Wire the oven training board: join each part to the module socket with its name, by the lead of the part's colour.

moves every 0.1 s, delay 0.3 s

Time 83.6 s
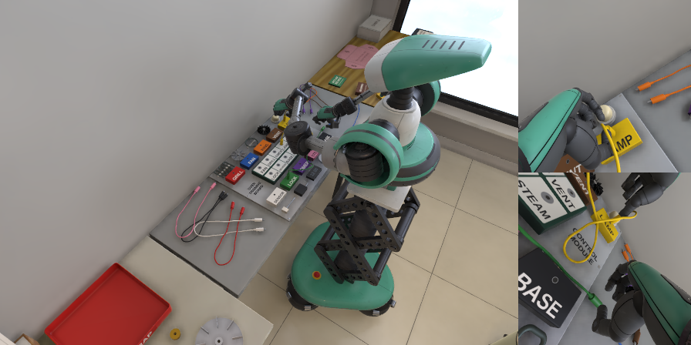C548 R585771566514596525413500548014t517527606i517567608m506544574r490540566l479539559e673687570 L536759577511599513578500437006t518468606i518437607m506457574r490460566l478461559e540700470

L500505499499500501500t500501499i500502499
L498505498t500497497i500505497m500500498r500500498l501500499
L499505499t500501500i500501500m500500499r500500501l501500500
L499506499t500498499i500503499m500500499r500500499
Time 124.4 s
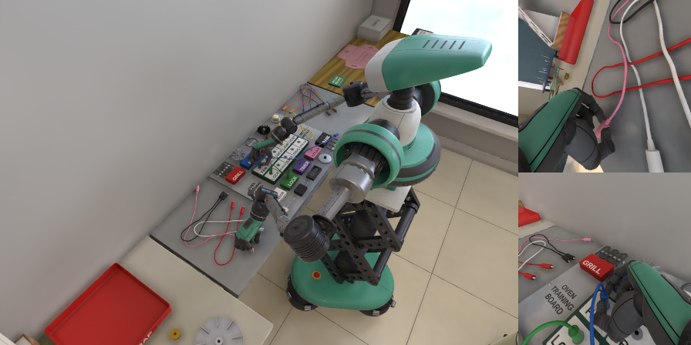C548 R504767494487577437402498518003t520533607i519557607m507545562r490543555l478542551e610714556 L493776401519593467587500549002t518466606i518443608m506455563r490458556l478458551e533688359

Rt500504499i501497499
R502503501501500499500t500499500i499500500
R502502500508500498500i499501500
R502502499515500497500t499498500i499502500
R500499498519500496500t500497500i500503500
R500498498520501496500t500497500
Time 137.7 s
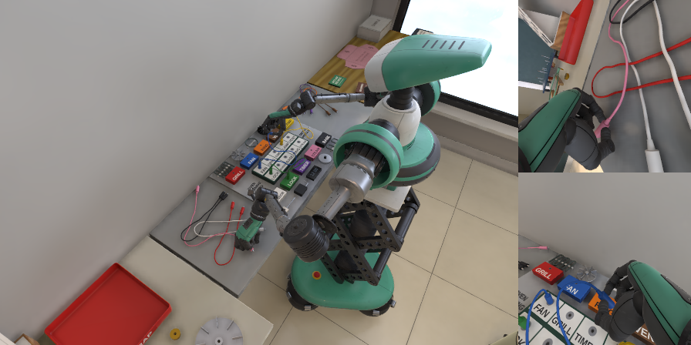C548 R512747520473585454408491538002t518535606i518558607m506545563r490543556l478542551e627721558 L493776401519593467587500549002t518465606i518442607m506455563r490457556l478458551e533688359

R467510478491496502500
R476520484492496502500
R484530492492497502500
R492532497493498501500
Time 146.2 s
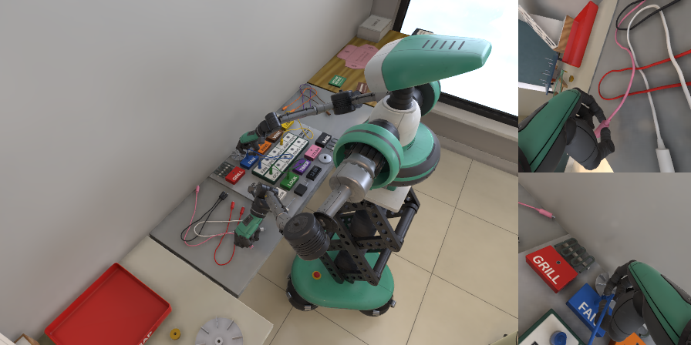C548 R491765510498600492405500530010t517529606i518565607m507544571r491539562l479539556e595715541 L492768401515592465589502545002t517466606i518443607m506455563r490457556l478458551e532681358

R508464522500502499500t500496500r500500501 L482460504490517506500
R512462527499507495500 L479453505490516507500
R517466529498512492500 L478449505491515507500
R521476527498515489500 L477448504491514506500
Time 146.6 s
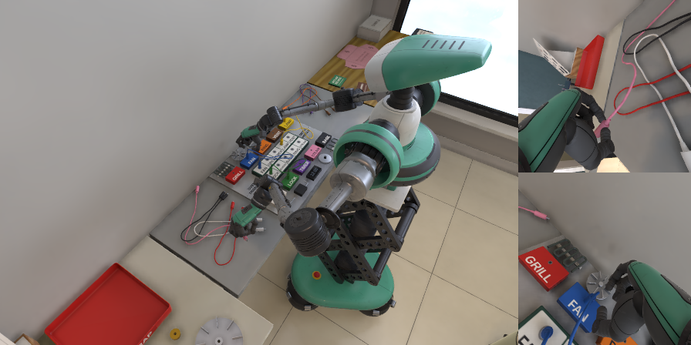C548 R494756515498600492405500531018t517524607i517571608m507544574r490541566l478539559e597713547 L487754402499588452596514523002t517466606i518443607m506455563r490457556l478458551e533675357

R524488525499516488500e502490510 L476448504491513506500
R528497526499517488500 L476448504491513506500
R533501529500517488500 L476448504491512506500
R539503532501517488500 L477447504491512506500
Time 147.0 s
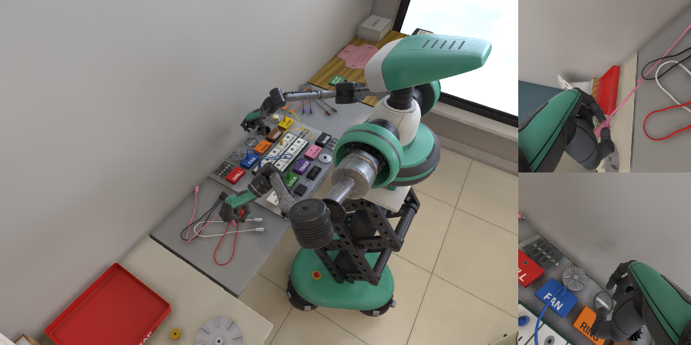C548 R500745525505599490410509544019t517523607i517571608m507544574r490540566l478539559e598709551 L478736403482581444597523503002t517466606i518443607m506455563r490457556l478458551e534666356

R543503535502517489500 L477447505491511506500
R544503536502517489500 L477447504491511506500
R544504536502516489500e524498517 L477448504491511507500
R544505535503515490500e525497517 L476448503490511507500
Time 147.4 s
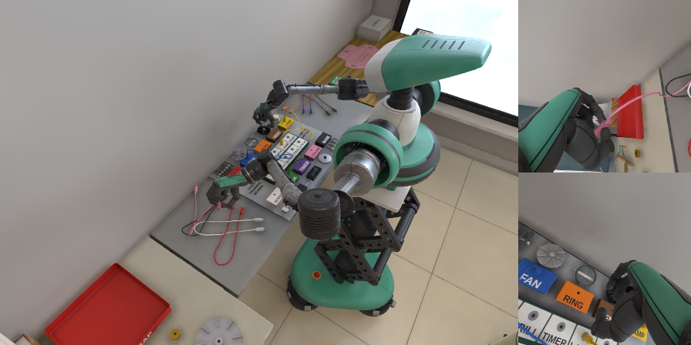C548 R513744536518597487426522563019t517523607i517571608m507544574r490540566l478539559e603708555 L468714405466571439594530483002t517466606i518443607m506455563r490457556l478458551e537655356

R545506536504515491500 L476448503490510506500
R545506536504515491500 L477448503490510506500
R545507536504515492500 L477448504490509506500
R544507535505514493500 L477448503489509506500
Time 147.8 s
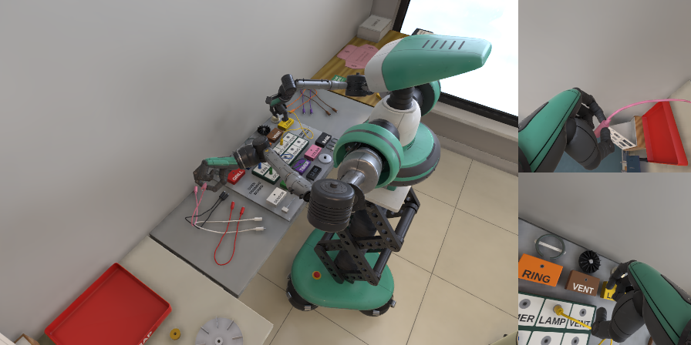C548 R534746552529594484448529580019t517523607i517571608m507544574r490540566l478539559e616708564 L457690407449557436586535463002t517465606i518443607m506455563r490457556l478458551e543646356

R545507535505514493500 L477448503489509506500
R545507535505514494500 L477447503489509506500
R545507535505513494500e533491510 L477447503489509505500e502486506
R544508535505513494500e532489509 L477448503488509505500e502484508
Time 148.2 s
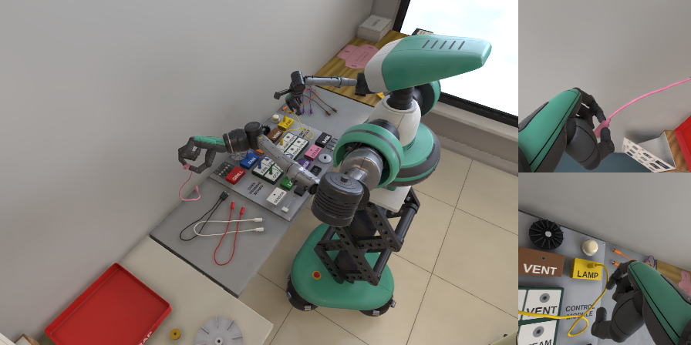C548 R552748566535592483468528590019t517523607i517571608m507544574r490540566l478539559e629707568 L447668408437544436577535448002t517465606i518443607m506455563r490457556l478458551e545641357

R544508535506514495500 L477447503487509506500e503483509
R545509534507516495500 L478450503485510506500e503484510
R543507534507517495500 L479451502484510506500e504484510
R540508531507517495500 L481458501483510506500e504485509
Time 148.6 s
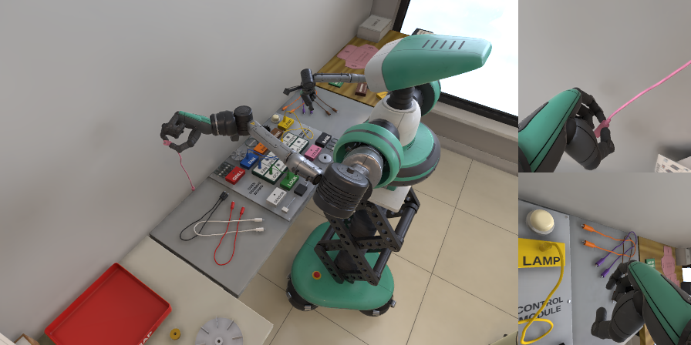C548 R571751579539590482488524596019t517523607i517571608m507544574r490540566l478539559e642704571 L437646409427528438568531433002t517465606i518443607m506455563r490457556l478458551e546635360

R535510527507518496500 L484465500483510505500e505488507
R529515521508518496500 L488474499482511504500e506491504
R523522517508518496500 L492482499483510504500e507494502
R515526511508518497500 L496490498485508504500e506497499
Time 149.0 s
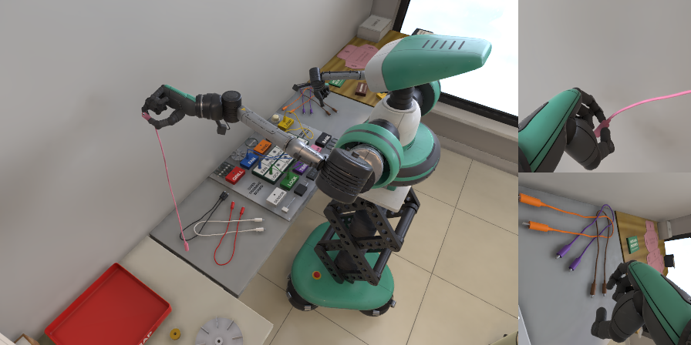C548 R586754591540590482509516598019t517523607i517571608m507544574r490540566l478539559e650701572 L430629410418511443558521421002t517465606i518443607m506455563r490457556l478458551e547630363

R509529507507517497500 L499496499489507502500e505499498
R504525503505511498500 L501499500494504501500e504500498
R502519501502505499500 L503500501
R501510500 L513500507
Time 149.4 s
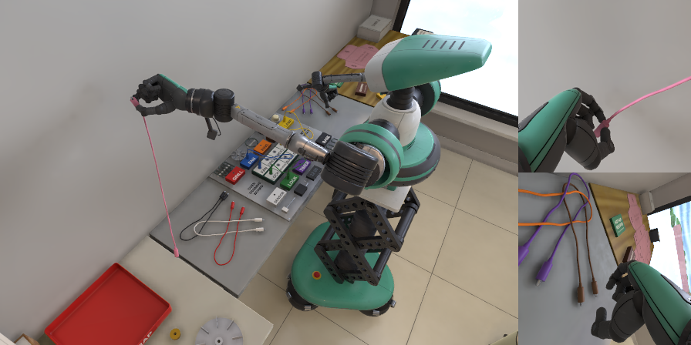C548 R597764598540590480538503593019t517523607i517571608m507544574r490540566l478539559e650705570 L426620411411492455545503411002t517465606i518443607m506455563r490457556l478458551e550627364

L525500513500500500500
L538501520
L545501523e520499492
R500500500 L549502525e518502491
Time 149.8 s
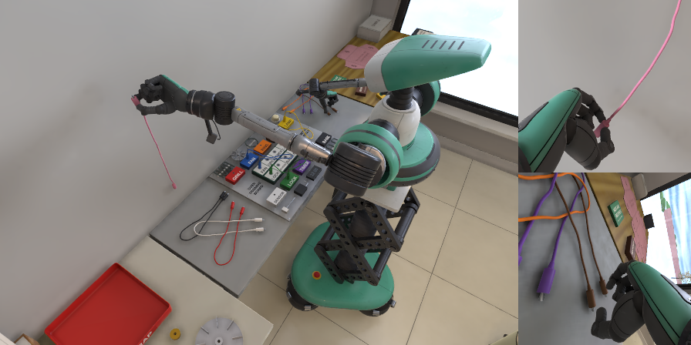C548 R597770599540590480545500589019t517523607i517571608m507544574r490540566l478539559e649707569 L428620412410490457543500410002t517465606i518443607m506455563r490457556l478458551e551627364

L547502525e513505490
L541502522e508506492
L532501518e506503496
L519501511
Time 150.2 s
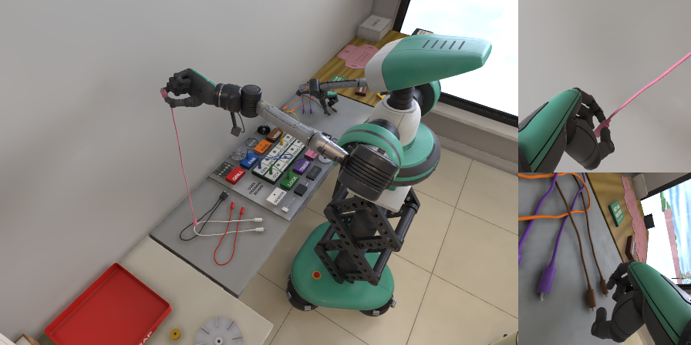C548 R597771599539590480544500590019t517523607i517571608m507544574r490540566l478539559e649707569 L447620421410489458542500409002t517465606i518443607m506455563r490457556l478458551e560627359

hold
hold
hold
hold
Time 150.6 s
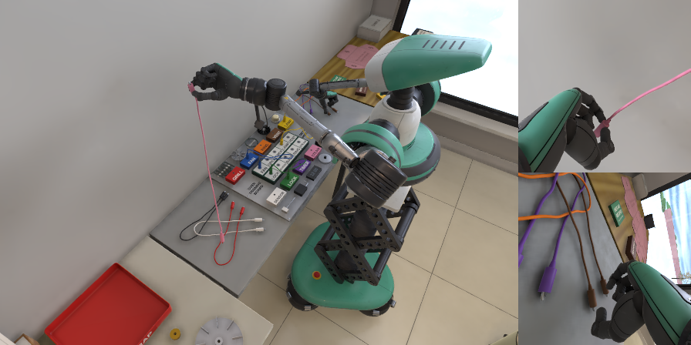C548 R597771598539590480544500590019t517523607i517571608m507544574r490540566l478539559e649707569 L459621427410490458543500409002t517465606i518443607m506455563r490457556l478458551e562628358

L501500500
L502501501
L502510501504501498500
L500520500508502495500
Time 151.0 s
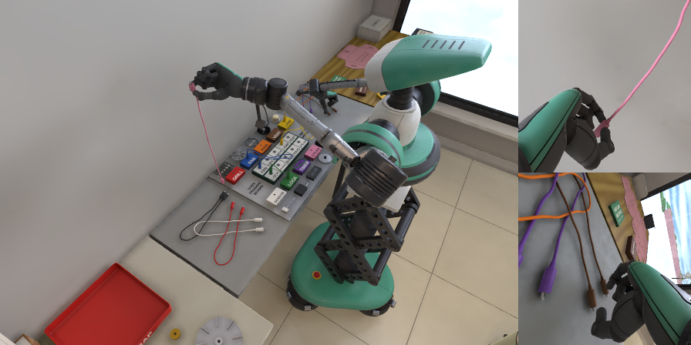C548 R597771598539590480544500590019t517523607i517571608m507544574r490540566l478539559e649707569 L459621427410490458543500410002t517465606i518443607m506455563r490457556l478458551e562628358

L499529499512504492500
L498535499514505489500
L499540500516506488500
L501543502516506488500
